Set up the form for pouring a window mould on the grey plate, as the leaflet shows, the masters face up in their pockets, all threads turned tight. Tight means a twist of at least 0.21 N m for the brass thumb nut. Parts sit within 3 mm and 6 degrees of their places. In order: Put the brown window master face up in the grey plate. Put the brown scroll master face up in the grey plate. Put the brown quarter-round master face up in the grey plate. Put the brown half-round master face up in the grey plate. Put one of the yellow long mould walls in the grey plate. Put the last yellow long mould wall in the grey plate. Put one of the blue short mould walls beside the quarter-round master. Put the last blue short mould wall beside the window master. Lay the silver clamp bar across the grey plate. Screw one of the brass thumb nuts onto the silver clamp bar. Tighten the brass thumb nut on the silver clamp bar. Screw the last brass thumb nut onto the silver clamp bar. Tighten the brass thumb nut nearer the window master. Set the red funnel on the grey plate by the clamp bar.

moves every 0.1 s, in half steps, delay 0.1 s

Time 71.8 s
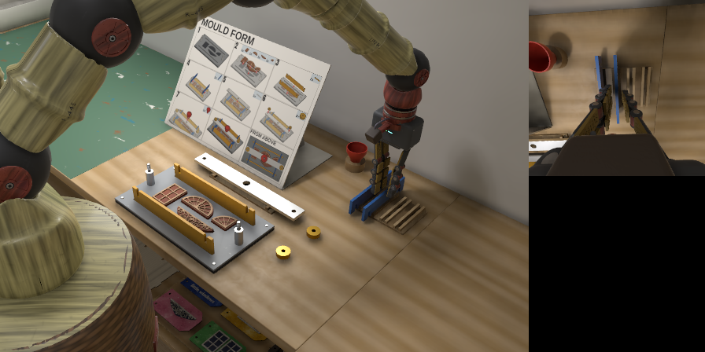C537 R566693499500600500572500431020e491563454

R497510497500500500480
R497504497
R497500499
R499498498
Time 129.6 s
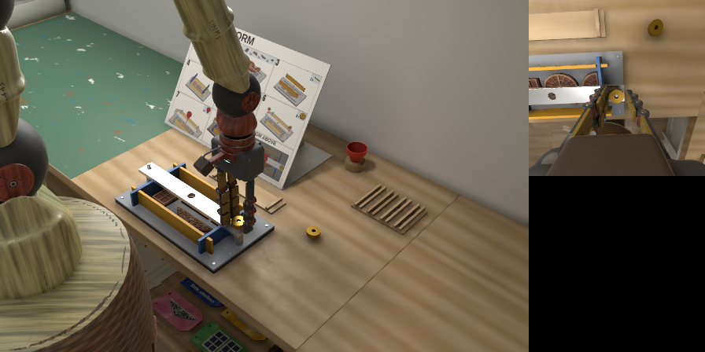C537 R487688466500600500579500439037e450525437

R497498499500436500500
R499498498500474500500
hold
hold
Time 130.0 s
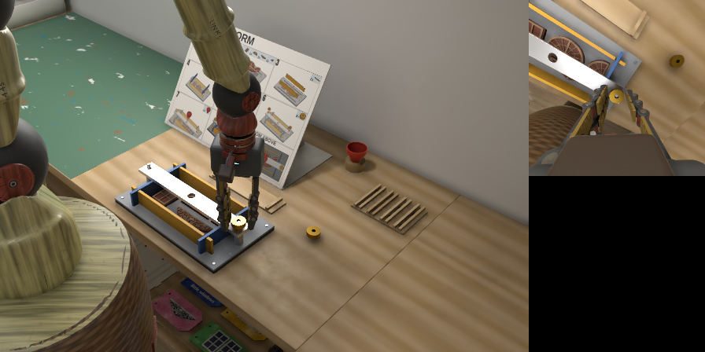C537 R487688466500600500599500485037e450525437

hold
R497496499
hold
hold
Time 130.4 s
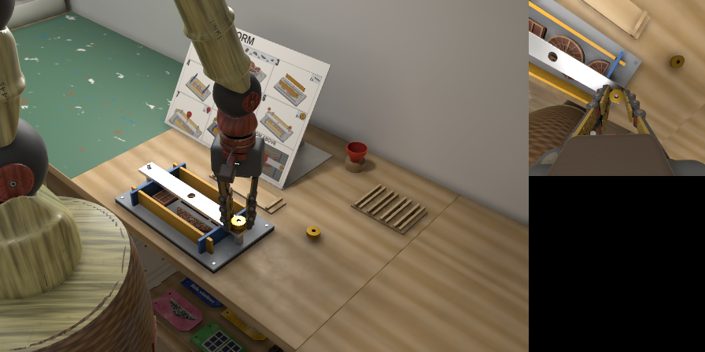C537 R487688466500600500599500485028e450525437

R497496499502548499500
R497496499502598499500
R497496499500616500500
R497496499500616500500
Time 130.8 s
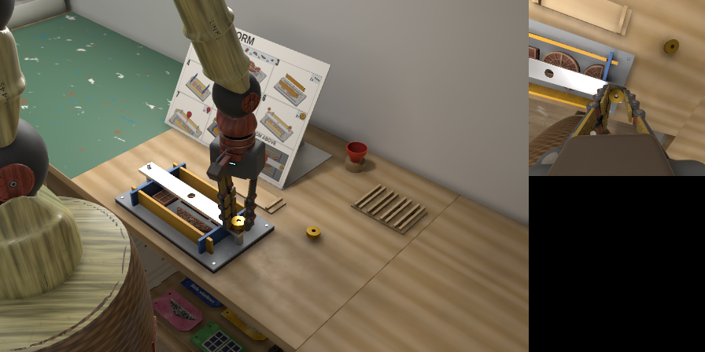C537 R487688466500600500587500451027e450525437

R497496499500616500500
R497496499500618500500
R497496499500618500500
R497496499500616500500
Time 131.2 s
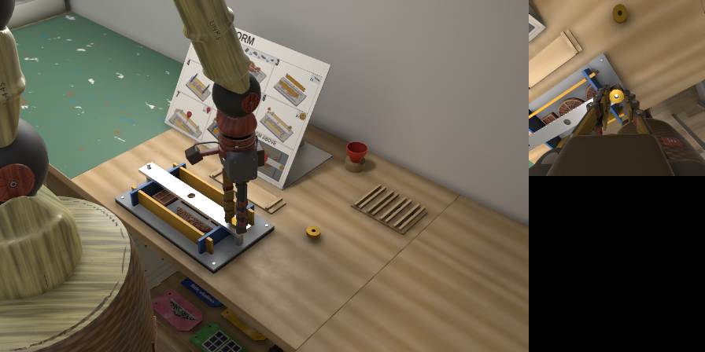C537 R487688466500600500519500402027e450525437

R497496499499616498500
R497496499499618498500
R497496499500618500500
R499496498501616502500
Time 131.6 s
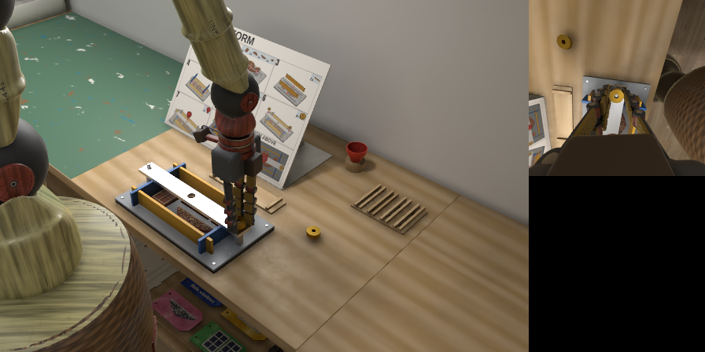C537 R487688466501600500437500422027e450525438

R499494498498618501500
R500494496500618500500
R498494495500620500500
R498494496500612500500
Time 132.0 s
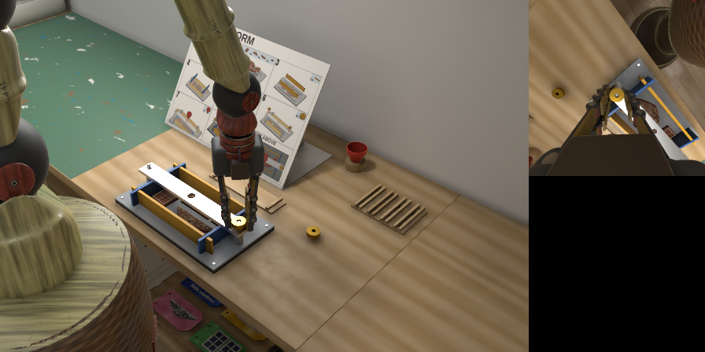C537 R487688467500600500400500497028e450525438

R499494498498570501500
R498494496498526501500
hold
R496494495500502500490
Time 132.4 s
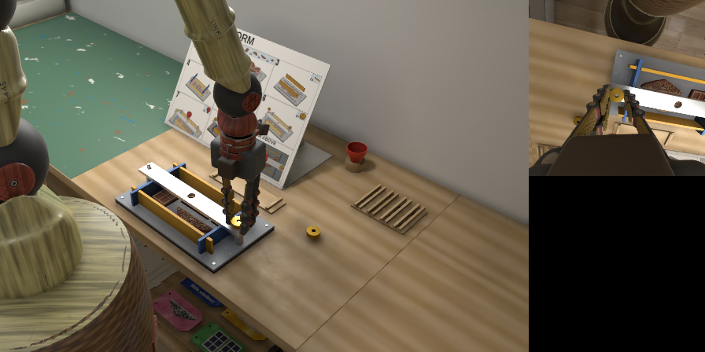C537 R487688467500600500412500548027e450525438

hold
R496494495500500500510
hold
hold
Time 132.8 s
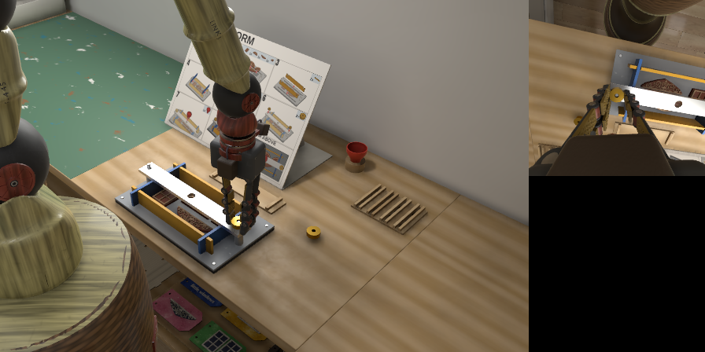C537 R487688467500600500413500549026e450525437

hold
hold
hold
hold
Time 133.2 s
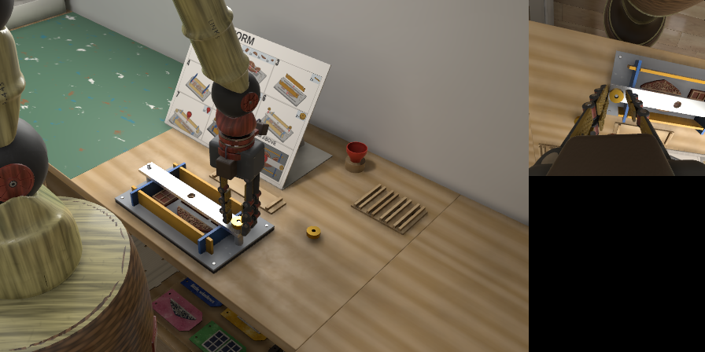C537 R486688466500600500413500549037e450525437

hold
hold
R497488499
R499474498500498500500
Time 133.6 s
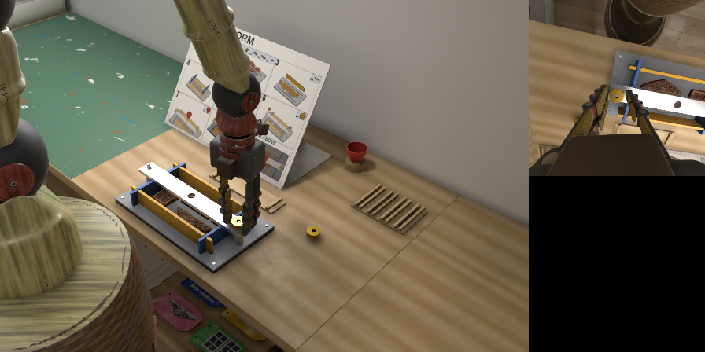C537 R487688467500600500413500549037e450525437

R504456500500492500500
R512444501500480500509
R526444504500460500500
R540454506500440500500
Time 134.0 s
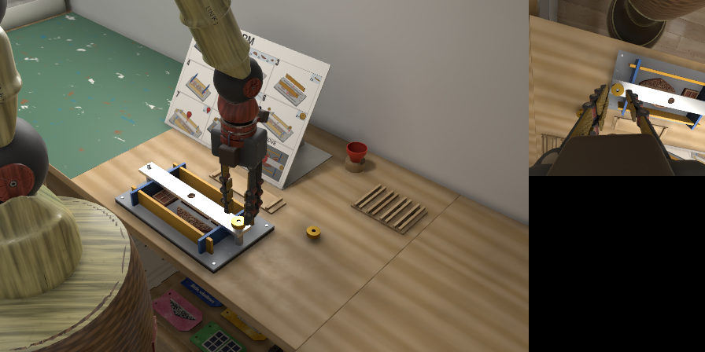C537 R488680467500600500409500542037e446521434

R549470511500426500500
R554482513500420500500
R554488513500418500500
R552494509500418500500
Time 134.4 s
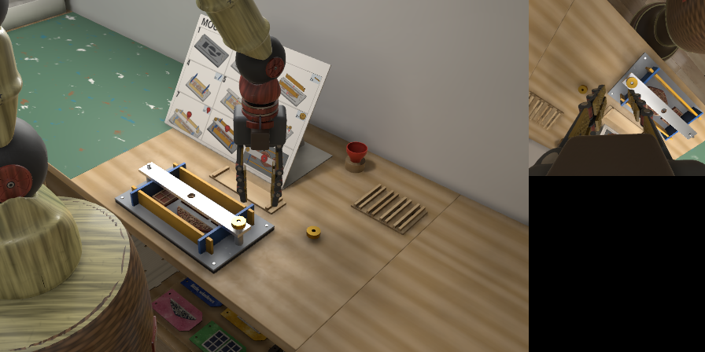C537 R498673469500600500400500491046e448520433

R552496509500418500500
R552498509500418500500
R553504511502418499500
R552516512502418499500
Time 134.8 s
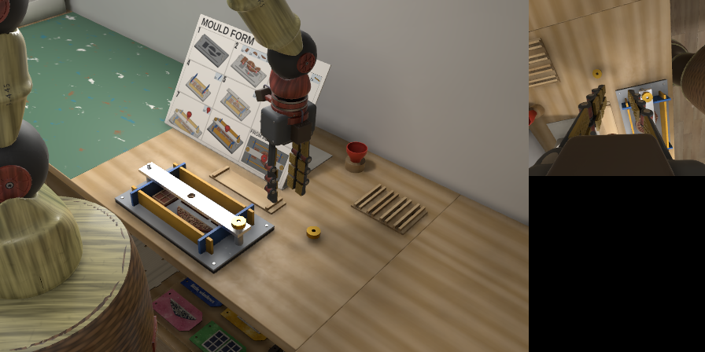C537 R511672472499600499424499435046e455523435

R551530510501420497500
R548544509501426497500
R536558506502444499500
R521566503502462499500
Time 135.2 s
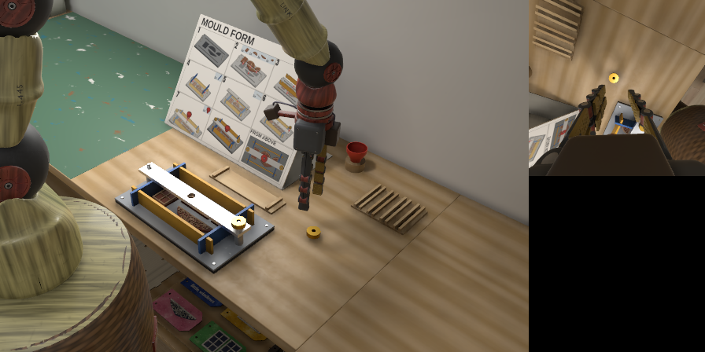C537 R522679474500600500474499403046e465530439

R508556498501480497500
R501536497
R497514497
hold
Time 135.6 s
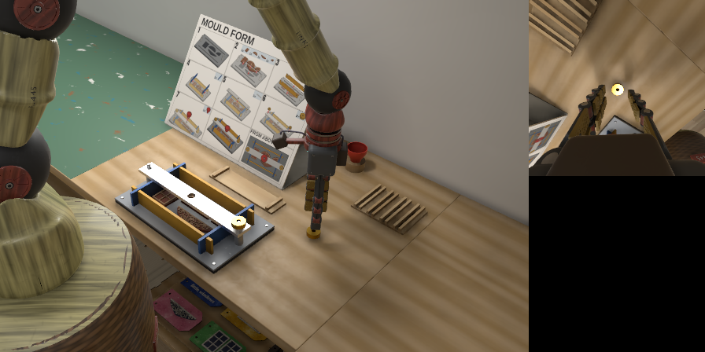C537 R526692475500600500492500400046e472538443

hold
R499496498500500500500
hold
R499500498
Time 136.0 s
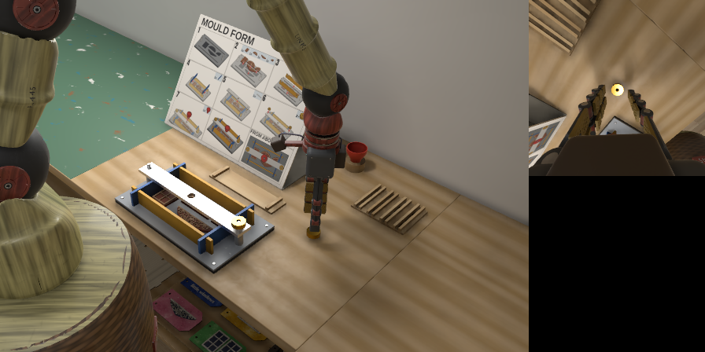C537 R525692475500600500492500400046e472539443

R497508497
R497518497
R497528497
R498532496
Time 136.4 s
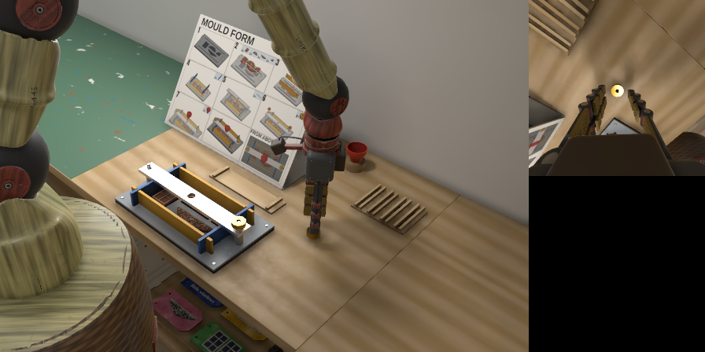C537 R525695475500600500492500400046e473540444

R498526496
R499514498500500500473
R497506497
R497502497
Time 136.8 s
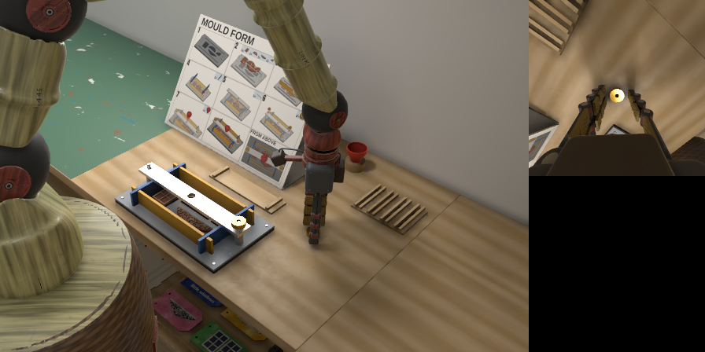C537 R525701475500600500492500400046e476544445

hold
hold
R499496498
hold
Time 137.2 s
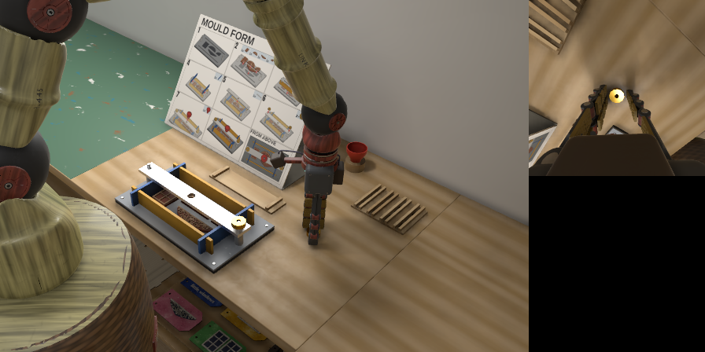C537 R525702475500600500492500400036e476545445

hold
hold
R496488500502496499500
R488476503502486499500
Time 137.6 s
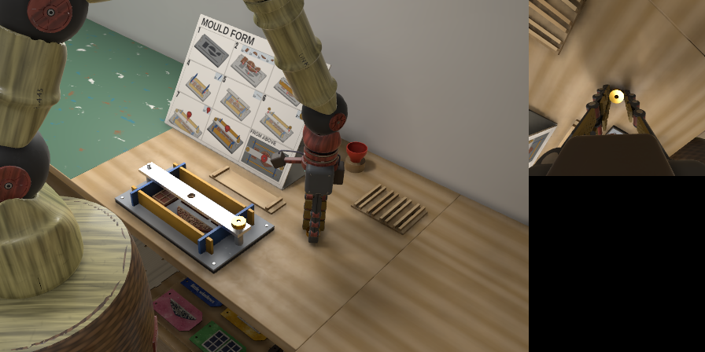C537 R525702475500600500492500400027e476545445

R474458510500466500500
R457446515500446500500
R443436524500428500500
R436434527500416500500
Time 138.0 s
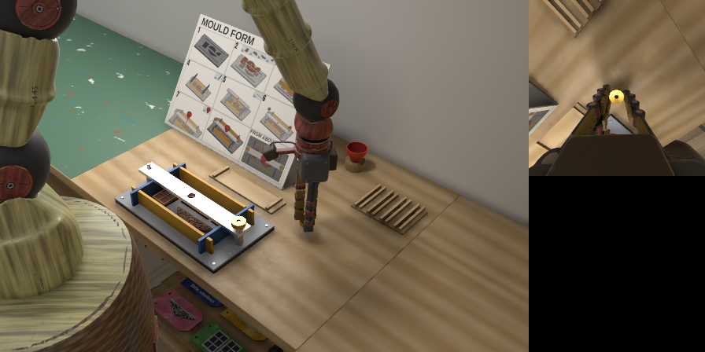C537 R520694477500600500516500401027e470538445

R432436529500410500500
R431442527501410502500
R433454526499410503500
R434468528499410503500
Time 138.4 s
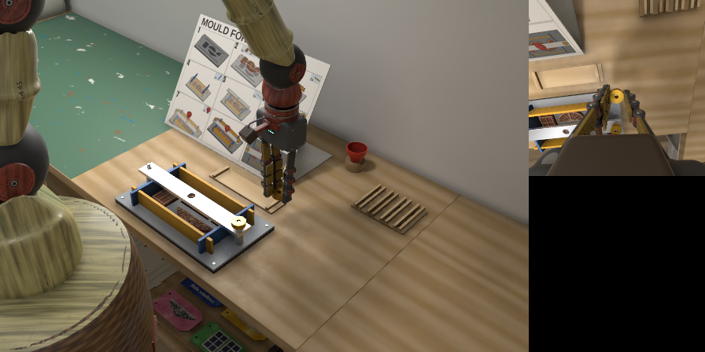C537 R505681483501600500573499432027e456528444

R432484529501410502500
R432494529501410502500
R431498527501410502500
R431496527501410502500
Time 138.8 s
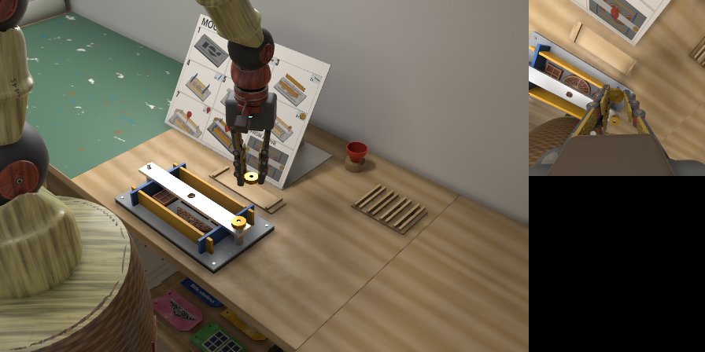C537 R491678490501600500600499494027e447524445

R430496525501410502500
R431496527503410501500
R434496528503410501500
R433498526501410502500
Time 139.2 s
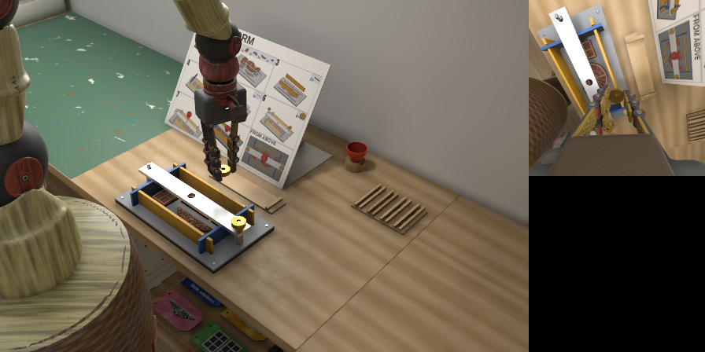C537 R476677497501600500581500558027e440523448

R431498527501410502500
R431498527501412502500
R431498527501412502500
R433500526501410502500
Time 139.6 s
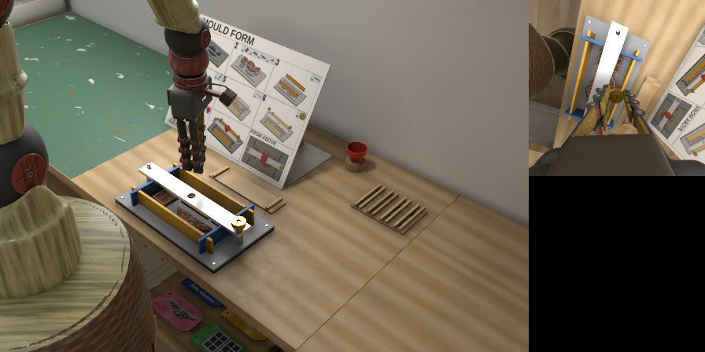C537 R462678503500600500526500596027e433523451

R433502526501410502500
R431504527501410502500
R433506526501412502500
R436506525501416502500
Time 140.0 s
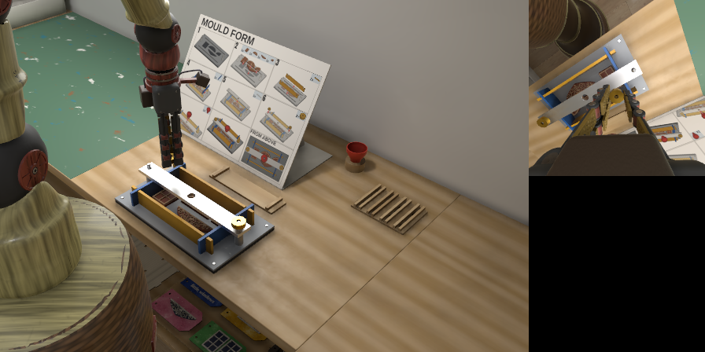C537 R447679510500600499459501591027e427523454

R447510520501430502500
R463514515501450502500
R479512507501472502500
R492508502
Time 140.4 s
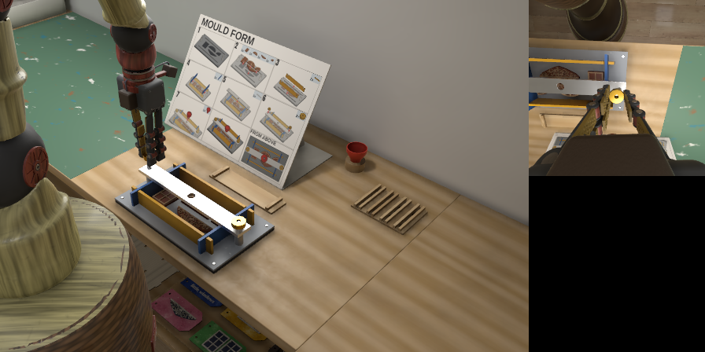C537 R435682515500600499419501559027e422526459

R497504499503498501500
hold
R498496496
hold
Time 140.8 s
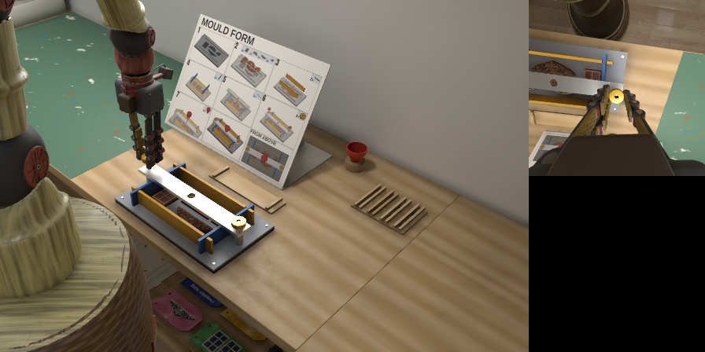C537 R435684515499600500416499555027e422526460

hold
hold
R499502498
R499506498
R501506497
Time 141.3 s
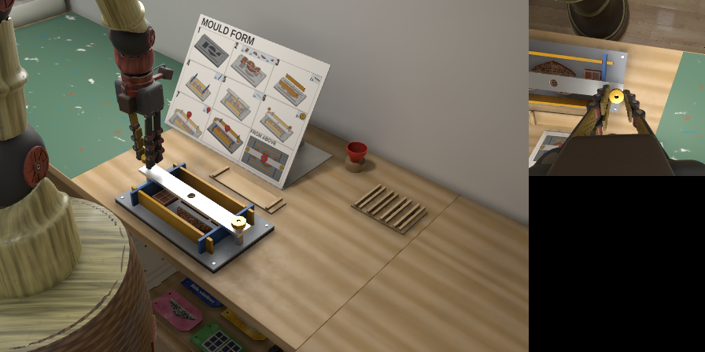C537 R435684515500600500416500555027e422527460

R503502497
R502500499
R501500502
R499500503
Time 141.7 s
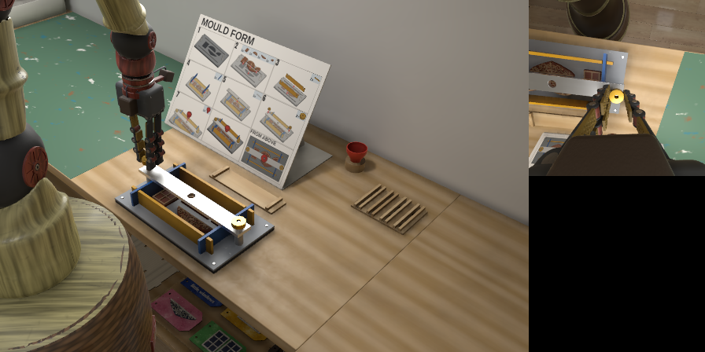C537 R435685515499600500416499555027e423527461

R496500502
R496500500
R495500498
R498500495
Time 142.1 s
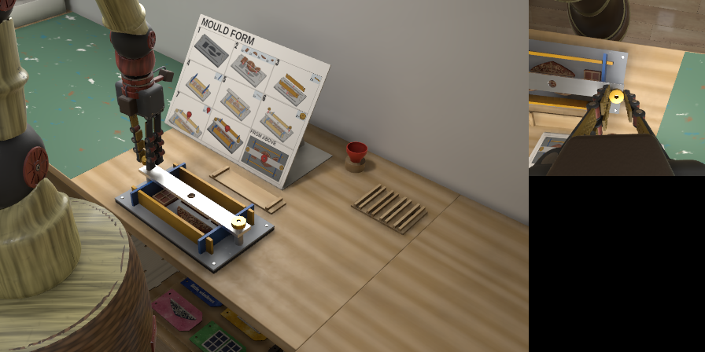C537 R435685515500600499416500555027e422527461

R502500495
R503496497
R502496499
R500502500
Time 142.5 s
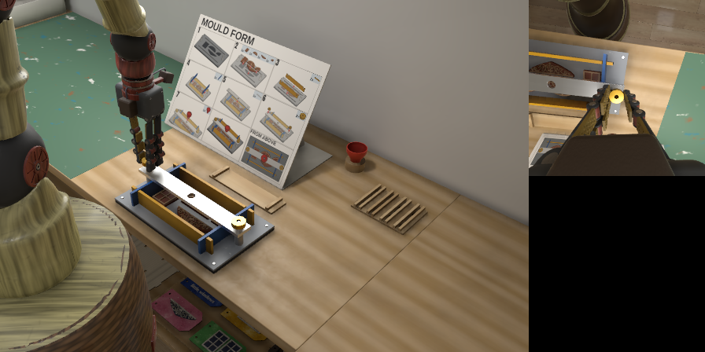C537 R435686515499600500416499555027e423528461

R500508500
R498506501
R500502500
hold
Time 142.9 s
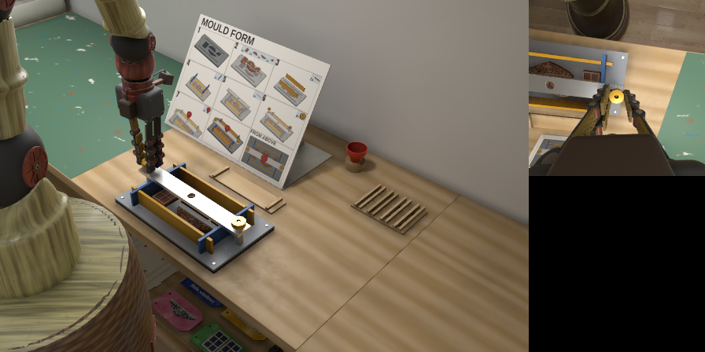C537 R434687515499600500416500555027e423528462

hold
R500502500500548500500
R499502498499596498500
R499502498499614498500
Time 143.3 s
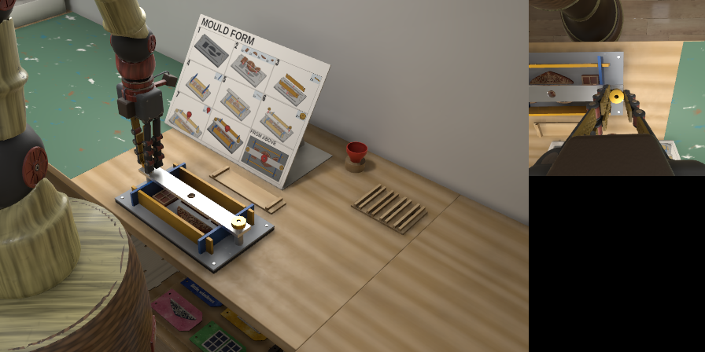C537 R434687515499600500432500573027e423528462

R499502498500616500500
R499500498500618500500
R499500498499618498500
R499500498499618498500
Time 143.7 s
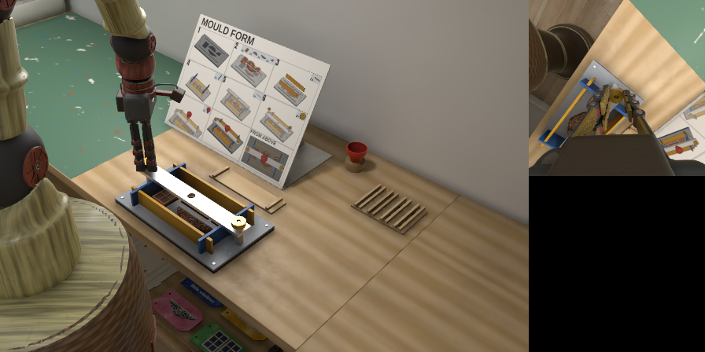C537 R435687515499600500512500599027e423528462

R499500498500618500500
R499500498500616500500
R499500498500616500500
R499500498500618500500
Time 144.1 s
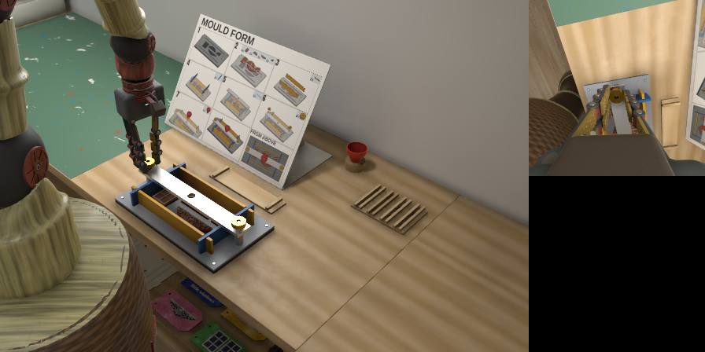C537 R435687515500600500584500555027e423528462

R498500496500618500500
R498500496500616500500
R498500496500616500500
R498500496500618500500
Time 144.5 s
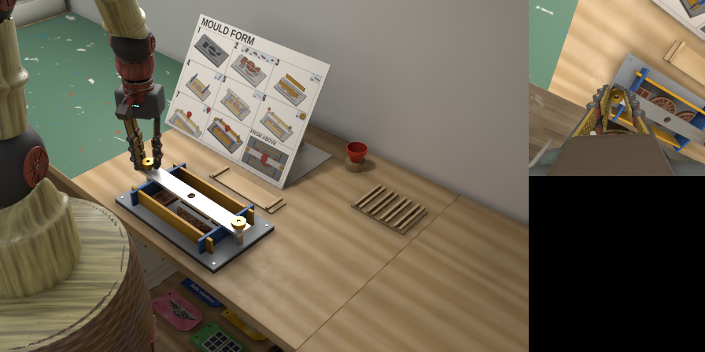C537 R435687515500600500596500471027e423528462

R497500497500618500500
R497500497500618500500
R497500497498618501500
R497500499498618501500
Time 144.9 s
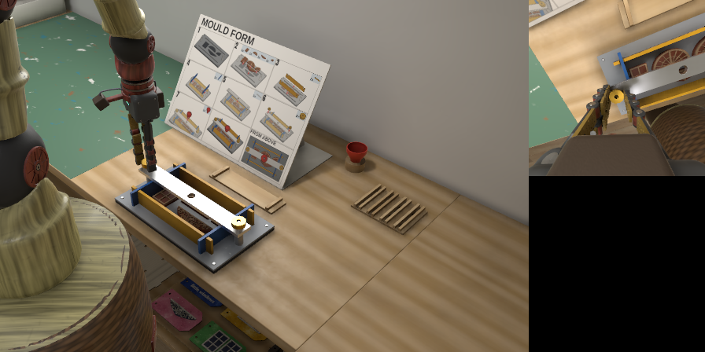C537 R435687515500600500539500408027e423528462

R497500499500616500500
R497500499499616498500
R497500499499618498500
R497498499500618500500
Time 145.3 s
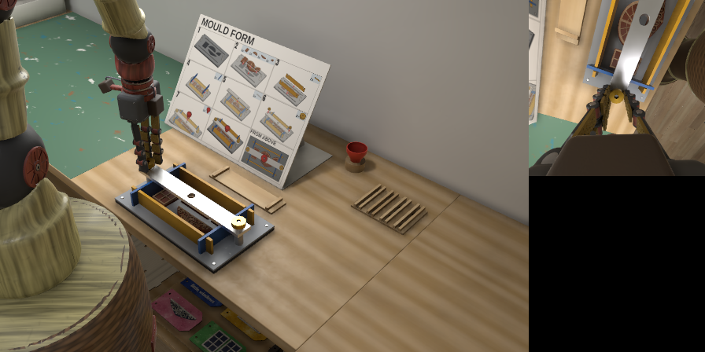C537 R435687515500600500454500411027e423528462

R497498499500616500500
R497498499500616500500
R497500499500610500510
R497498499500572500500
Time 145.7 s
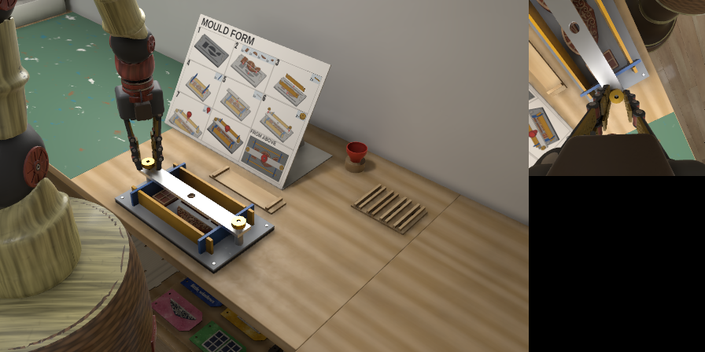C537 R435687515500600500403500478027e423528462

R499498498500528500500
hold
R499498498500502500500
hold
